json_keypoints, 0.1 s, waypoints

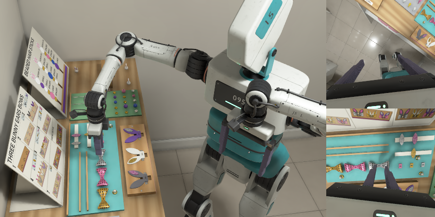R 417 -443 62, 0 1 -100, -80 -60 0, 30. L 347 136 358, 0 0 -100, 0 -100 0, 128. Base. Camera 1140 437 1235, -60 -47 -65, -64 77 4
{"right": {"points": [417.0, -443.4, 181.6, 436.5, -427.7, 61.6, 396.5, -457.7, 61.6]}, "left": {"points": [347.0, 136.1, 478.2, 346.9, 62.0, 358.3, 347.0, 210.0, 358.2]}, "base": [0.0, 0.0, 0.000]}

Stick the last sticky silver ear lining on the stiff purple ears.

{"right": {"points": [423.2, -490.4, 181.6, 442.4, -474.3, 61.6, 404.9, -507.4, 61.6]}, "left": {"points": [347.0, 136.1, 478.2, 347.0, 62.1, 358.2, 347.0, 210.1, 358.2]}, "base": [0.1, 0.0, 0.000]}
